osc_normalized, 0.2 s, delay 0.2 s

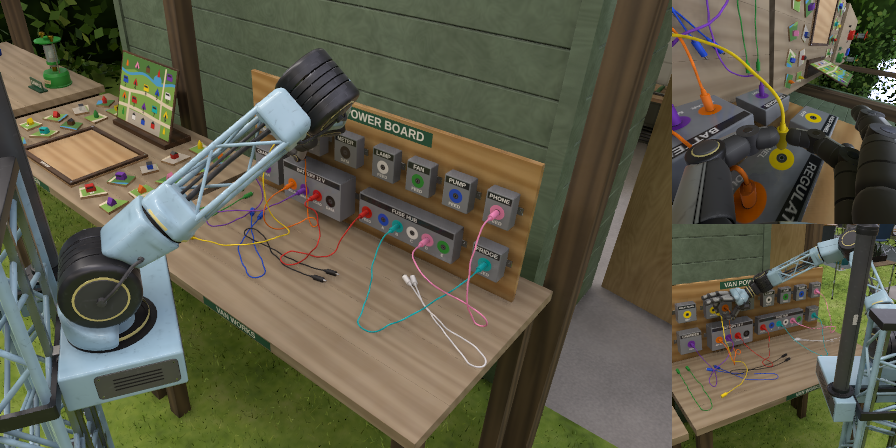R 565 651 263, -23 82 -52, -28 46 84, 6, tips 0 -18 158, 30 96 176, 0 12 161, -30 94 177. Base. Camera 178 -888 985, 29 79 -54, 94 -34 1

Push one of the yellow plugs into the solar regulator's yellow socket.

[0.027, 0.010, 0.011, 0.002, 0.002, 0.024, 1.00, 0.000, 0.025, -0.025, 0.000, 0.000, 0.000, 0.000, -0.038, -0.044, 0.000, 0.000, 0.000, 0.000, 0.000, 0.000]
